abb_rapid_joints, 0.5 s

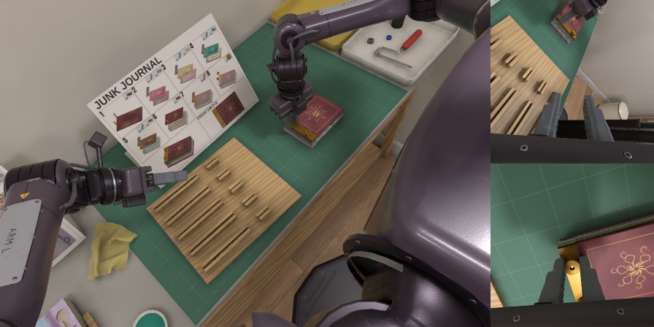R joints 58 45 -78 86 -76 -21 141, 473 -236 56, 0 0 -100, -27 -96 0, 17. L joints 97 46 -118 81 -45 61 -97, 496 133 250, -32 -76 -57, -71 -21 67, 26. Torso joints 823. Base. Camera 118 250 831, 41 -33 -85, -77 -63 -13
T_ROB_R: MoveAbsJ [58.0,45.2,-78.0,86.0,-76.5,-21.1,141.4], vmax, fine, tool0;
T_ROB_R: g_MoveTo 16.9;
T_ROB_L: MoveAbsJ [97.2,45.7,-118.0,81.2,-44.8,61.0,-97.0], vmax, fine, tool0;
T_ROB_L: g_MoveTo 26.4;
Set_torso [823.3];
Set_base [0.0,0.0,0.0];

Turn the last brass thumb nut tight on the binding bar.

T_ROB_R: MoveAbsJ [58.1,45.4,-78.1,86.3,-76.5,-21.0,139.5], vmax, fine, tool0;
T_ROB_R: g_MoveTo 26.9;
T_ROB_L: MoveAbsJ [97.2,45.8,-117.9,81.3,-44.8,60.9,-97.1], vmax, fine, tool0;
